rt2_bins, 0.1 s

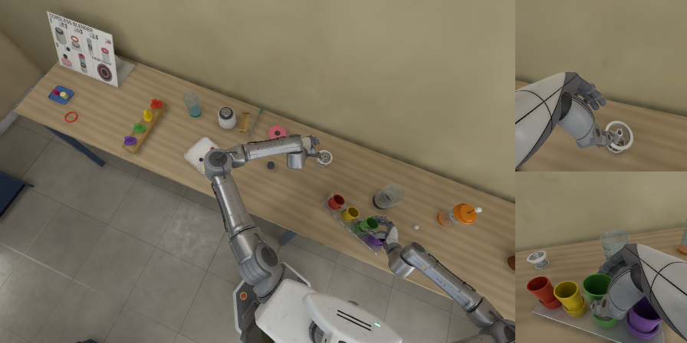R 563 -58 137, 7 66 -75, 99 -10 0, 41, tips 14 22 134, 25 79 136, 7 79 135, -11 74 131. L 699 343 182, 44 -47 -77, -74 -68 0, 51, tips 13 -17 134, 25 -84 136, 7 -85 136, -11 -85 131. Base. Camera 50 238 1365, 30 21 -93, 62 -78 2

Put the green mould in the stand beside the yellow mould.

0 128 128 122 126 128 127 191 128 128 128 128 128 128 128 128 128 128 128 128 128 128 128 128 128 128 129 128 128 128 128 128 128 128 128 128 128 128 128 128 128 128
